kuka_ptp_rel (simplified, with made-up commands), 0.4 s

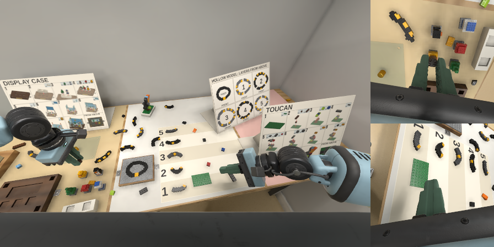R joints 76 70 -88 131 -96 29 -78, 345 -142 115, 16 75 -64, 73 35 59, 0. L joints 122 78 -120 118 85 -75 -47, 379 410 124, 0 0 -100, -100 -7 0, 14. Torso joints 470. Base. Head 0 48. Camera 150 0 588, 67 0 -74, 0 -100 0

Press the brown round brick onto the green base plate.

R: PTP_REL {A1 -2.17, A2 -0.85, A3 -2.09, A4 -4.93, A5 12.24, A6 -1.90, A7 12.97}
L: PTP_REL {A1 -1.92, A2 -12.13, A3 0.33, A4 7.18, A5 -1.86, A6 2.21, A7 20.33}
L: GRIP(0.5)
SET_torso({t1 1.0})
